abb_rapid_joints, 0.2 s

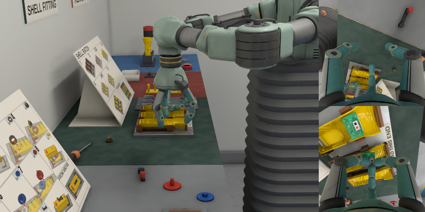R joints 77 13 -88 91 -139 110 94, 481 0 54, 0 -1 -100, -63 77 0, 4, tips 0 -12 132, 10 7 132, -6 3 129. L joints 85 53 -86 106 -129 110 69, 480 287 127, 0 0 -100, 62 78 0, 70, tips 0 44 147, 38 -21 147, -37 -21 147. Torso joints 358. Base. Camera 457 1388 519, 5 -95 -31, -100 -4 -3
T_ROB_R: MoveAbsJ [76.6,12.5,-87.5,91.4,-138.6,109.7,93.8], vmax, fine, tool0;
T_ROB_R: g_MoveTo 4.5;
T_ROB_R: Set_thumb [0.0,-12.4,132.4];
T_ROB_R: Set_index [9.8,6.8,131.9];
T_ROB_R: Set_middle [-5.5,3.2,128.8];
T_ROB_L: MoveAbsJ [85.3,52.9,-86.3,106.3,-128.9,110.3,69.0], vmax, fine, tool0;
T_ROB_L: g_MoveTo 70.5;
T_ROB_L: Set_thumb [0.0,43.5,147.0];
T_ROB_L: Set_index [37.7,-21.4,146.9];
T_ROB_L: Set_middle [-37.1,-21.2,146.7];
Set_torso [358.3];
Set_base [0.0,0.0,0.0];

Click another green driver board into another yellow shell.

T_ROB_R: MoveAbsJ [77.3,12.2,-88.4,91.1,-137.5,109.4,90.1], vmax, fine, tool0;
T_ROB_R: g_MoveTo 0.0;
T_ROB_R: Set_thumb [0.0,-6.4,128.4];
T_ROB_R: Set_index [7.8,-1.2,128.9];
T_ROB_R: Set_middle [-5.5,2.2,127.8];
T_ROB_L: g_MoveTo 70.3;
T_ROB_L: Set_thumb [0.0,44.0,147.0];
T_ROB_L: Set_index [37.4,-21.4,146.9];
T_ROB_L: Set_middle [-38.0,-21.1,147.3];
